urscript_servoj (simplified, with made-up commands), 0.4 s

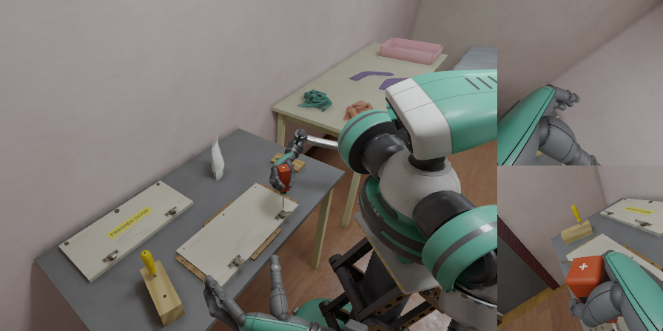R joints -46 22 54 121 112 -79 -6, 230 -352 197, 2 86 -51, 100 -3 -2, 13, tips 15 30 123, 21 58 124, 4 58 125, -13 72 120, -28 73 109. L joints 25 26 13 121 79 -61 69, 488 173 508, 14 -99 8, -99 -14 1, 96, tips 15 12 123, 21 -106 124, 4 -106 125, -13 -107 122, -28 -104 102. Torso joints 332. Base. Camera 530 468 970, -15 -77 -61, -98 21 -3
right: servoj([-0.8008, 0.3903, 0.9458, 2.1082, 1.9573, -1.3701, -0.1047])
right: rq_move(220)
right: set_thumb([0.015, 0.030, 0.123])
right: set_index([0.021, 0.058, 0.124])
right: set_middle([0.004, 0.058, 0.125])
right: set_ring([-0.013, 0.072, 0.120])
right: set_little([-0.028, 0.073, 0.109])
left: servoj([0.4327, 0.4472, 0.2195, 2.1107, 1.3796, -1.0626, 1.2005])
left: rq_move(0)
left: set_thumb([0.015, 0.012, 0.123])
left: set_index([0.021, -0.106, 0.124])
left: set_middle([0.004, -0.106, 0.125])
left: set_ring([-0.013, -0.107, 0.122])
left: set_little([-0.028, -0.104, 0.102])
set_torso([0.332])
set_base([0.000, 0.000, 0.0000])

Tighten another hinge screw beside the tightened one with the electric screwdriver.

right: servoj([-0.8481, 0.2354, 0.9169, 2.3144, 1.7761, -1.0995, 0.0837])
right: rq_move(255)
right: set_thumb([0.017, 0.043, 0.120])
right: set_index([0.021, 0.053, 0.123])
right: set_ring([-0.013, 0.071, 0.120])
right: set_little([-0.028, 0.071, 0.109])
left: servoj([0.4292, 0.4463, 0.2210, 2.1110, 1.3809, -1.0623, 1.1976])
set_base([0.000, 0.000, 0.0001])
